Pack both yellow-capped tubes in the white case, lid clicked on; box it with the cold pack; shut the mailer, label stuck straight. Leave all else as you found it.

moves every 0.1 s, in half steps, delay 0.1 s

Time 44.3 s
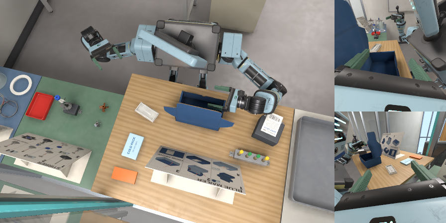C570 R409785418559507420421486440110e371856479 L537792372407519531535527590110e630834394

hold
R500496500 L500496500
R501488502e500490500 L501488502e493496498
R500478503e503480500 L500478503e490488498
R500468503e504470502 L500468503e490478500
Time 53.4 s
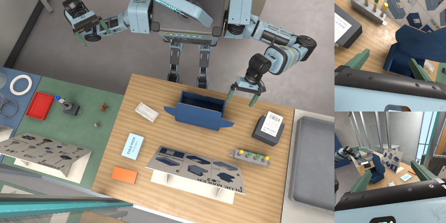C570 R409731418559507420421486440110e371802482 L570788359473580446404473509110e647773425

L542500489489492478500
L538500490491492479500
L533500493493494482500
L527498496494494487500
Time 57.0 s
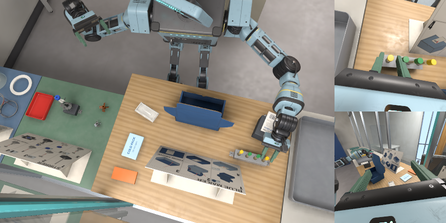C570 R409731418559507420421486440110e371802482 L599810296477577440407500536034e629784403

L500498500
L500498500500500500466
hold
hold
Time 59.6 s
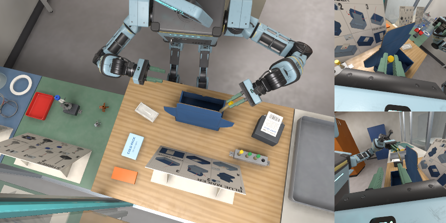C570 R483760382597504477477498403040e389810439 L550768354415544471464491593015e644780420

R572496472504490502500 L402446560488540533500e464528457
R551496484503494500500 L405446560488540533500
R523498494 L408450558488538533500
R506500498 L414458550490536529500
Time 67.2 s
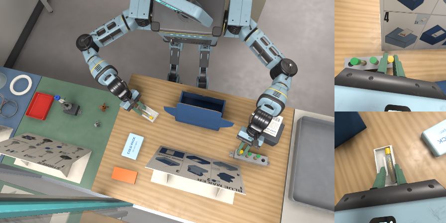C570 R445827364548581466443500418025e375784446 L570810304468577445414500550015e625784400

R505440503493500495500e492478509 L500450500
R515410511488498489500e487470519 L499432506500504503500
R528394521483496483500e488470520 L501428517499506506500
R542386525481494480500 L507432549498512510500
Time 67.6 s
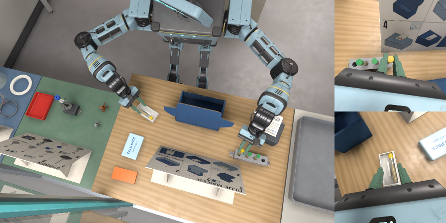C570 R447815366552577462443498418039e374780449 L569801304467577445414500551015e625781399

R554388525481490477500 L510442582496520511500
R569392518485486476500 L510454603495526512500
R579398508490480475500 L502466610494528515500
R587404499493476472500 L489472610493530516500
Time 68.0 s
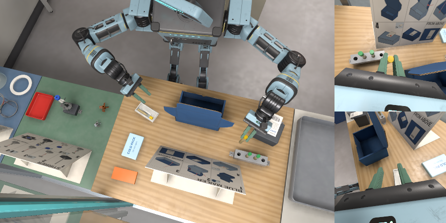C570 R459790370566561457448496414039e373776450 L571788320454572448422495562015e636778409

R591410498495472468500 L474470610491532518500
R587416509494470461500 L450462600489538522500
R577424522492470455500e528532462 L429454587486542524500
R573438528488474453500 L413448574486542527500
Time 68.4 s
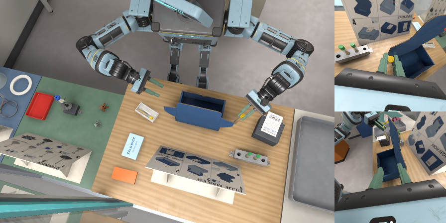C570 R478770371586541470467501406039e380778437 L566781343434561457440491579015e646778423

R573452528488480453500 L407444563486540530500e491508486
R563470520492486465500 L404442556487540531500
R550486508493492479500 L404438553487540531500
R527496501 L405436552488540533500
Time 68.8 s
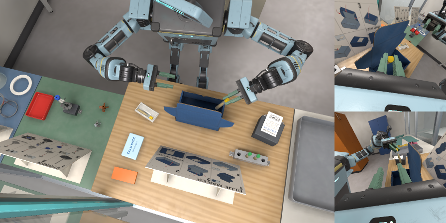C570 R494759377598510483483501401039e386788430 L546769358412541475469491595015e645780421

R507502499499500496500 L408436552490538534500
L413442548491536533500
R500500500500500500500 L421450542491534530500
R500500500 L442466530492528525500
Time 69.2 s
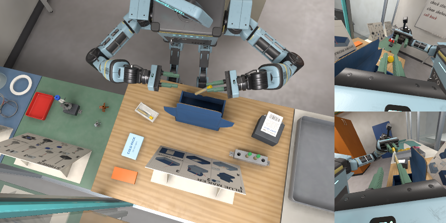C570 R497759377599505485484500401039e389790428 L526755369401516500499495600015e634787408

L461482519496520517500
L479494509499510508500
hold
hold
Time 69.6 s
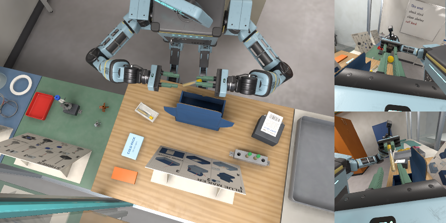C570 R497759377599506485485500401039e389790428 L517750374401504515515499599015e624793401

hold
R518500493
R535502486500500497500
R540502488
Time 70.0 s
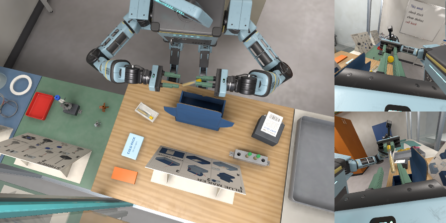C570 R500759376599505485485500401039e390790427 L516750374401504515515499599015e624793401

R535502489
R531500493
R527502496
R517500499
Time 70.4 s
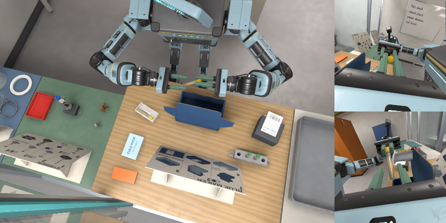C570 R508760374599504485485500401039e395789422 L517751374401504515515499599015e624793401

hold
hold
R499500498499502498460
hold
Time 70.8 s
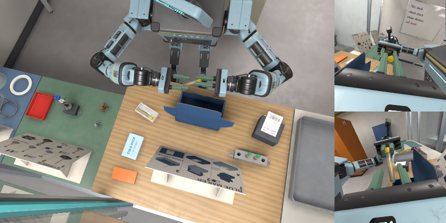C570 R509759374599504484484500401039e396789421 L517751374401504515515499599015e624793401

R500502500500500500500
hold
L500498500498500501500
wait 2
R500500500
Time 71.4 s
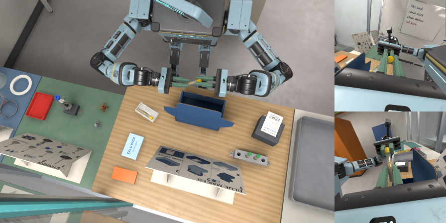C570 R509760374599504484484500401014e396789421 L517751374401504515515499599015e624793401

hold
hold
L500500500500500500523
hold
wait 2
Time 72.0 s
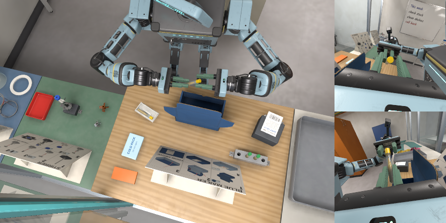C570 R509760374599504484484500401014e396789421 L517750374401504515515499599038e624793401

L514500499
L539498494
R488504502501502504500 L566512489497498490492
R468512503505508512500 L587538486494496471500e554470541
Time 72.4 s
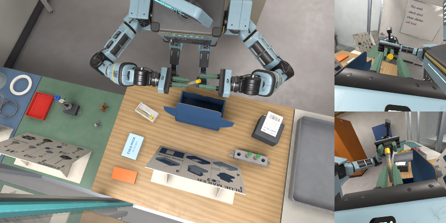C570 R509760374599504484484500401014e396789421 L522751373401505515515499599038e626793402

R444530504508514522500 L592562486491496458500e558458545
R424554505509520534500 L587580486491496451500e547464542
R414574503512524540500 L583592484491496448500
R412582503513524541500 L584594483492496447500
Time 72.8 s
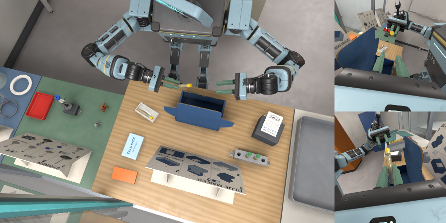C570 R495768374593524472471502404014e386781429 L542765370407536510511502599030e637787412

R412588503514524543500 L590588483491496445500
R412588503514524545500 L597578483491500445500
R406584502514522543500e473474548 L604566485495502447500
R402574500515518537500 L605556489498504450500
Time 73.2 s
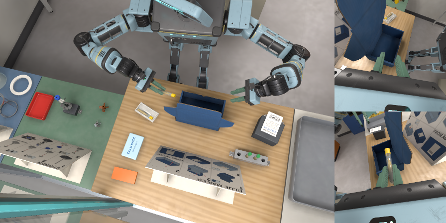C570 R475787375574554461454499411014e376774442 L562784366429570505511504599030e642782417

R398566501514514530500 L589542494500504456500
R396562500516510526500 L561528499500504466500
R405562498517508520500 L533514499501502479500
R419572496514506517500 L512506498
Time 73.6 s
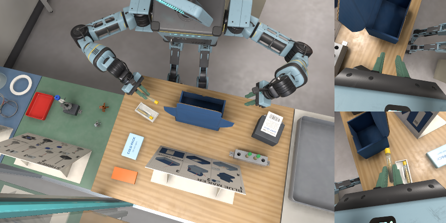C570 R453802375557573462445499416014e372773452 L579791365451587507514500599030e644779419

R444574494511504514500 L502502499500500497500
R473560496506502508500
R495538497503502503500
R500516497501502502500
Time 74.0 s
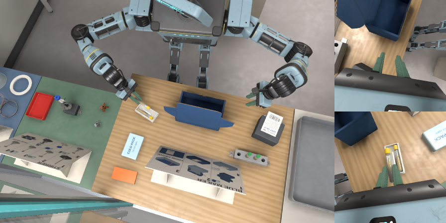C570 R443816375550580466443500418014e370776456 L580792364454588507514500599030e643778419

hold
R500498500
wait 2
R514510491
R527520483
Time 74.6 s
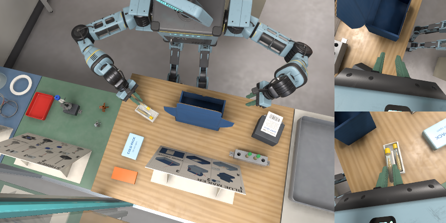C570 R443817374549580466442500418014e371776455 L580792364453588507514500599030e643778419

R530524480e513504466
R526522481499500498500
R517522489
R509520495
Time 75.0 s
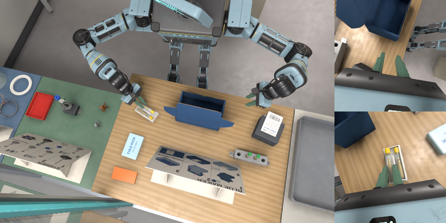C570 R448822370549580466443500418014e373778449 L580792364454588507514500599030e643779418

R503522497
R502520499500500500512
hold
hold
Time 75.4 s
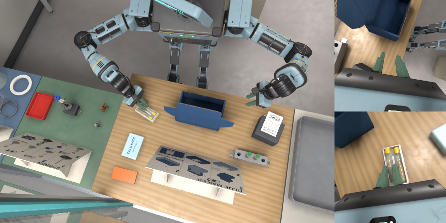C570 R450826370549580466443500418015e374780448 L580792364453588507514500599030e643779418

hold
hold
hold
R496476501501502502540
R488450505501506504540
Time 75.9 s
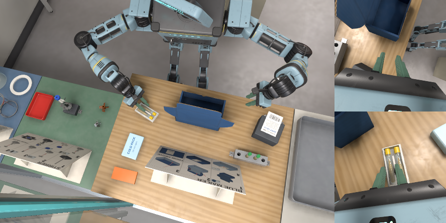C570 R450826370549580466443500418026e374780448 L580792364453588507514500599030e643779418

R462434520502512509540
R436434539506520513539
R417442550508522516500
R408450555510522515500
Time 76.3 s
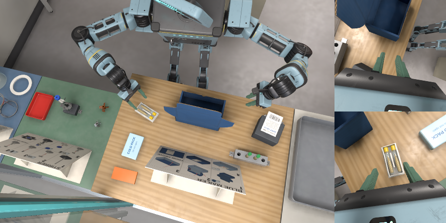C570 R442814374541583463435498424078e371774454 L580792364453588507514500599030e643779418

R406450556509520514500
R408446555510516512500
R409442554509510508500
R411442552509508505500
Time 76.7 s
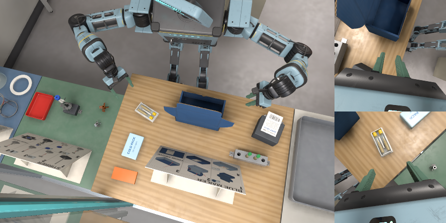C570 R422802387527589464425496434088e367770470 L580792364453588507514500599030e643779418

R411446552508506504500
R415452551510506502500
R433464542508504501500
R455476527507502499500
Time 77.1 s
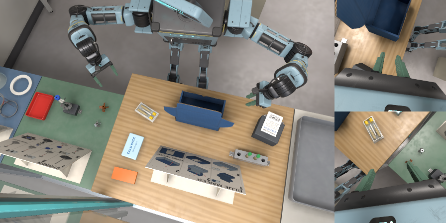C570 R403790399523592468421498438088e366768483 L580792364453588507514500599030e643779418

R477488513
R493498504
hold
hold
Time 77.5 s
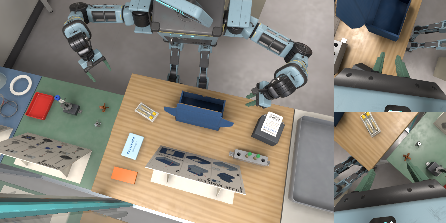C570 R397787403523593470421500439088e366768486 L580792364453588507514500599030e643779418

hold
B502500507
B504501518
B507502531
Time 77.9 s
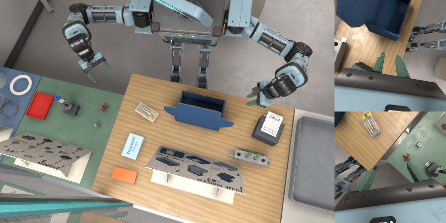C570 R398787401523593471422500438088e366768485 L582792365453588506513500599030e644779419

B510502542
B513502553
B515503562
B516504568
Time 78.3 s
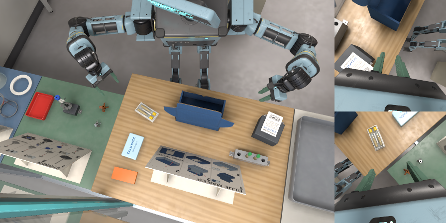C570 R412787380527593474431500428088e368768463 L599792371453588499499500600030e652779431

B517504572
B517504575
B517504575
B517504572
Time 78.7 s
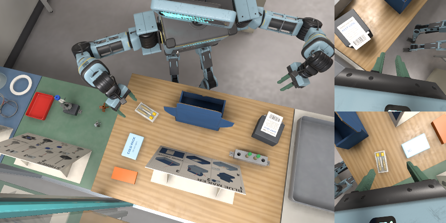C570 R440787353532593481449500414088e378768424 L624792385454588489477500597030e662779455

B516504568
B514504561
B513503553
B510502543
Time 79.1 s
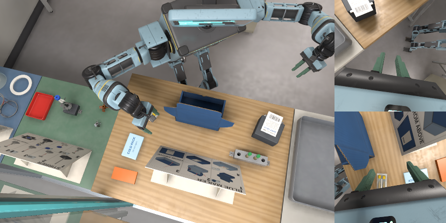C570 R470787334535593488467500406088e396768390 L644792402457588480458500591030e667779480

B507501532
B504501520
hold
hold
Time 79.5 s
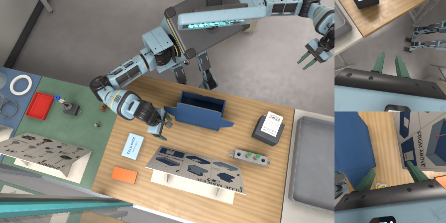C570 R484787328536593491475500403088e407768375 L651792411459588477450500587030e668779492

hold
R500500500500502500500
hold
hold
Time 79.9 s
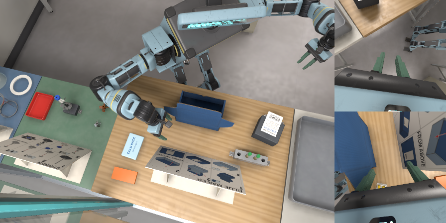C570 R483787328536593491474500403088e407768375 L651792411459588477450500587030e668779492

hold
R496498498
R476492493
R451488488
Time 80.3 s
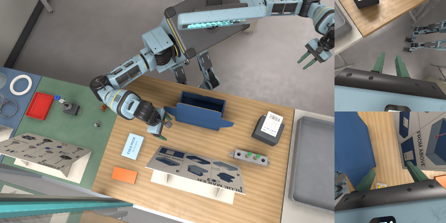C570 R482787328536593491474500403088e407768375 L651792411459588477450500587030e668779492

R424508480500502500500
R403532471
R397546460
R400550450
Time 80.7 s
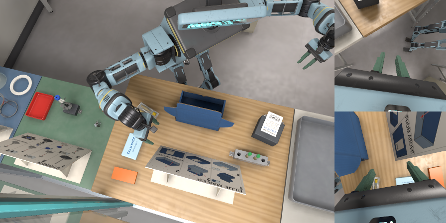C570 R465790323536593491473501404088e402769383 L651792411459588477450500587030e668779492

R408552441
R413552432498502501500
R419550424
R426548416
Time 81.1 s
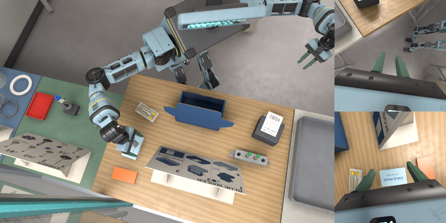C570 R444801310536593490473501404088e401769386 L651792411459588477450500587030e668779492

R431548409
R436550410
R445554421
R453558430498500501500
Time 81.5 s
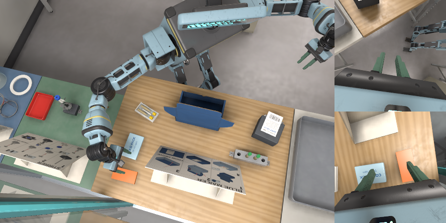C570 R429812291536593491473501404088e408771374 L651792411459588477450500587030e668779492

R467556447e548510445
R482552468e533506465
R492534484
R498516494
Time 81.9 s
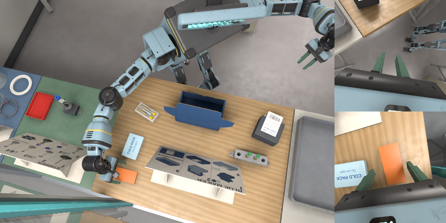C570 R423824282536593491473501404088e417773363 L651792411459588477450500587030e668779492

hold
hold
hold
R503502497
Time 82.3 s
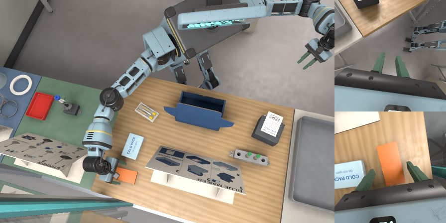C570 R422825282536593490473500404088e418774362 L651792411459588477450500587030e668779492

R513512494500498500500
R521524491500494500500
R516530492
R507530496
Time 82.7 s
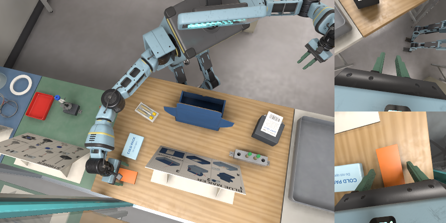C570 R425828280536593491476500403088e420775361 L651792411459588477450500587030e668779492

R503518500
hold
R500500500
R500500500500500500460
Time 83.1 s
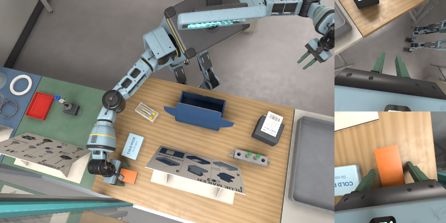C570 R426831280536593491476500403088e421776360 L651792411459588477450500587030e668779492

R500500500500500500460
R500500500500500500460
R500500500500500500460
R500500500500500500490
